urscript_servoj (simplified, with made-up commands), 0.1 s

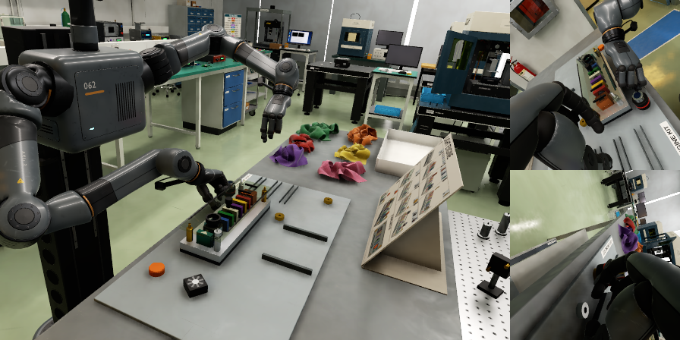R joints 30 34 -65 124 30 -49 -28, 420 113 24, 51 20 -84, -24 97 9, 14, tips 17 25 108, 26 68 109, 6 44 75, -13 40 66. L joints 101 104 -117 100 -35 64 92, 467 319 188, 0 0 -100, -18 98 0, 14, tips 17 -25 124, 25 -67 124, 6 -44 75, -13 -40 66. Torso joints 654. Base. Camera 888 -691 545, -38 83 -40, 89 44 7
right: servoj([0.5216, 0.5895, -1.1348, 2.1685, 0.5199, -0.8593, -0.4951])
right: rq_move(218)
right: set_thumb([0.017, 0.025, 0.108])
right: set_index([0.026, 0.068, 0.109])
right: set_middle([0.006, 0.044, 0.075])
right: set_ring([-0.013, 0.040, 0.066])
left: servoj([1.7585, 1.8179, -2.0395, 1.7529, -0.6118, 1.1120, 1.6141])
left: rq_move(219)
left: set_thumb([0.017, -0.025, 0.124])
left: set_index([0.025, -0.067, 0.124])
left: set_middle([0.006, -0.044, 0.075])
left: set_ring([-0.013, -0.040, 0.066])
set_torso([0.654])
set_base([0.000, 0.000, 0.0000])

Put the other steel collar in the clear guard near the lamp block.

right: servoj([0.5106, 0.5875, -1.1448, 2.1502, 0.5085, -0.8378, -0.5036])
right: rq_move(225)
right: set_thumb([0.017, 0.027, 0.107])
right: set_index([0.026, 0.066, 0.109])
set_base([0.000, 0.000, -0.0003])
